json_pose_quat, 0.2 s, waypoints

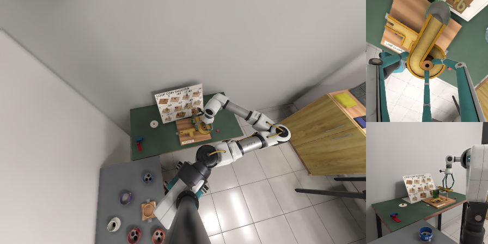R 181 -454 149, 0 0 -100, -58 -82 0, 57, tips 0 -63 200, 17 12 200, -18 10 201. Base. Head -48 64. Camera 49 -57 1048, 29 -32 -90, -74 -67 0
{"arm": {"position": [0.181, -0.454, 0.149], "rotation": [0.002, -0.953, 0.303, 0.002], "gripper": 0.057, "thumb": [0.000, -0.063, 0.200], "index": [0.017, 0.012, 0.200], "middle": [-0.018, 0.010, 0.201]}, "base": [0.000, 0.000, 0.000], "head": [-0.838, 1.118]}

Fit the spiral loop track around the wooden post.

{"arm": {"position": [0.182, -0.453, 0.133], "rotation": [0.000, -0.955, 0.296, 0.011], "gripper": 0.042, "thumb": [0.000, -0.055, 0.200], "index": [0.010, 0.006, 0.198], "middle": [-0.011, 0.005, 0.199]}, "base": [0.000, 0.000, 0.001], "head": [-0.836, 1.118]}
